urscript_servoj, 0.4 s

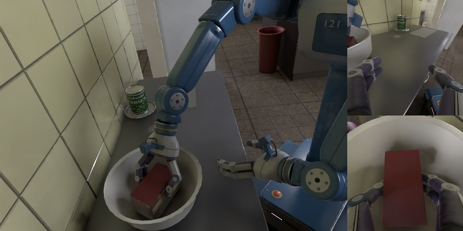R joints 110 -2 54 20 -23 60, 811 -177 840, 54 14 -83, 26 -97 1, 60, tips 0 -42 145, 12 35 146, -12 35 147. L joints 107 -10 68 81 -74 -51, 594 -73 857, -11 -93 -36, -99 12 0, 100, tips 0 59 145, 12 -58 147, -12 -58 147. Torso joints 658. Camera 984 195 1335, -49 -66 -57, -73 67 -15
servoj([1.9140, -0.0287, 0.9379, 0.3577, -0.3930, 1.0440]) # right
rq_move(134) # right
set_thumb([0.000, -0.042, 0.145]) # right
set_index([0.012, 0.035, 0.146]) # right
set_middle([-0.012, 0.035, 0.147]) # right
servoj([1.8642, -0.1743, 1.1936, 1.4131, -1.2875, -0.8906]) # left
rq_move(53) # left
set_thumb([0.000, 0.059, 0.145]) # left
set_index([0.012, -0.058, 0.147]) # left
set_middle([-0.012, -0.058, 0.147]) # left
set_torso([0.658])

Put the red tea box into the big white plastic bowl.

servoj([1.9198, -0.0302, 0.9455, 0.3574, -0.3919, 1.0460]) # right
rq_move(164) # right
set_thumb([0.000, -0.040, 0.145]) # right
set_index([0.012, 0.033, 0.146]) # right
set_middle([-0.012, 0.033, 0.147]) # right
rq_move(52) # left
set_thumb([0.000, 0.060, 0.145]) # left
set_middle([-0.012, -0.059, 0.147]) # left
